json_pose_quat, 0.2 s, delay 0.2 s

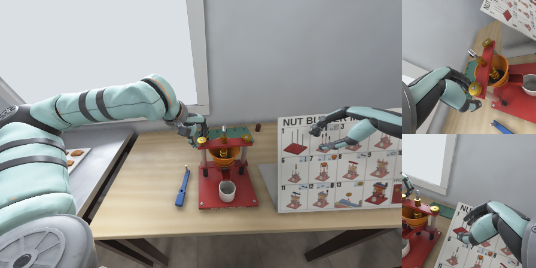R 486 -72 1108, -1 51 -86, 93 32 18, 26, tips 13 20 105, 20 59 105, 6 59 105. L 440 219 1046, 0 0 -100, -98 20 0, 33, tips 12 -17 105, 18 -63 106, 4 -62 105. Base. Head 28 29. Camera 174 43 1325, 66 41 -63, 46 -88 -9
{"right": {"position": [0.486, -0.072, 1.108], "rotation": [0.153, -0.543, -0.797, -0.216], "gripper": 0.026, "thumb": [0.013, 0.020, 0.105], "index": [0.020, 0.059, 0.105], "middle": [0.006, 0.059, 0.105]}, "left": {"position": [0.440, 0.219, 1.046], "rotation": [0.001, 0.632, -0.775, 0.001], "gripper": 0.033, "thumb": [0.012, -0.017, 0.105], "index": [0.018, -0.063, 0.106], "middle": [0.004, -0.062, 0.105]}, "base": [0.000, 0.000, 0.000], "head": [0.489, 0.511]}

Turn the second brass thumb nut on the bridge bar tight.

{"right": {"position": [0.485, -0.072, 1.108], "middle": [0.006, 0.058, 0.105]}, "left": {"position": [0.449, 0.187, 1.046], "thumb": [0.012, -0.017, 0.104], "index": [0.018, -0.062, 0.105]}, "head": [0.488, 0.512]}
